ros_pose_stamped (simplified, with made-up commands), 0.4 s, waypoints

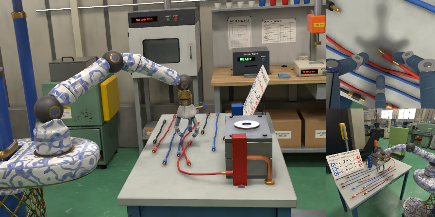R 600 306 897, 4 17 -98, -23 -96 -17, 48, tips 0 -32 146, 28 16 146, -28 16 147. Base. Camera 603 -1600 1525, -6 96 -26, 100 4 -6
pose: {position: {x: 0.6004, y: 0.3057, z: 0.8970}, orientation: {x: -0.989, y: 0.119, z: -0.010, w: 0.086}}
gripper: {position: 0.0482}
thumb: {thumb_x: 0.0000, thumb_y: -0.0316, thumb_z: 0.1464}
index: {index_x: 0.0279, index_y: 0.0160, index_z: 0.1464}
middle: {middle_x: -0.0282, middle_y: 0.0162, middle_z: 0.1470}
base: {forward: 0.0000, left: 0.0000, turn_left: 0.000}

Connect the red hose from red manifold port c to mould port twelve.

pose: {position: {x: 0.6016, y: 0.2913, z: 0.8902}, orientation: {x: -0.975, y: 0.127, z: -0.022, w: 0.181}}
gripper: {position: 0.0397}
thumb: {thumb_x: 0.0000, thumb_y: -0.0264, thumb_z: 0.1458}
index: {index_x: 0.0226, index_y: 0.0126, index_z: 0.1459}
middle: {middle_x: -0.0221, middle_y: 0.0131, middle_z: 0.1459}
base: {forward: 0.0001, left: 0.0000, turn_left: 0.000}
